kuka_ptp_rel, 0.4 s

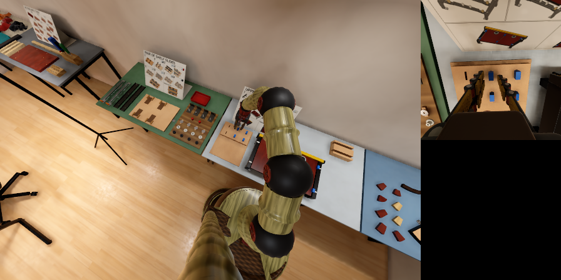R joints -24 45 33 70 0 31 24, 620 260 68, 0 0 -100, 0 -100 0, 34. Torso joints 425. Base. Camera 33 222 1053, 36 18 -92, 44 -90 0

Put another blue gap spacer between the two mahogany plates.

PTP_REL {A1 0.00, A2 1.60, A3 0.26, A4 -0.93, A5 -0.01, A6 -0.98, A7 0.01}
